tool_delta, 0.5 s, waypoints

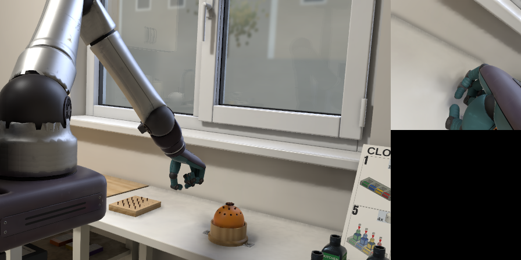R -16 309 1138, -3 100 7, 74 -3 67, 3, tips 18 34 107, 18 60 108, 6 43 74, -10 41 66, -21 39 59. Base. Camera 410, 1 12 99, 100 -5 0

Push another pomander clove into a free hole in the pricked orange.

R644466559503474509501t500500500i500500500m500500499r500500500l500500499 B500500500
